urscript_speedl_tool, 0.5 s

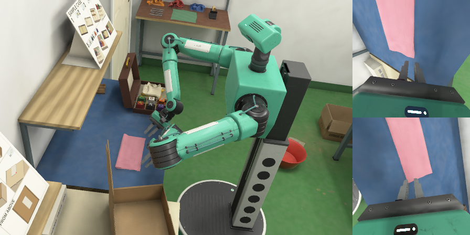R 0 1179 1377, -58 79 -16, -81 -56 17, 16. L 1 1179 1155, -58 78 -22, 81 54 -22, 16. Base. Camera 2007, 8 61 79, 99 -13 0

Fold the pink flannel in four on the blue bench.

speedl(in_tool([-0.016, 0.021, -0.043, 0.20, 0.08, -0.24]), a=5) # right
rq_move(170) # right
speedl(in_tool([-0.008, -0.027, -0.019, -0.19, -0.06, -0.29]), a=5) # left
rq_move(181) # left
set_base([0.000, 0.000, 0.000])
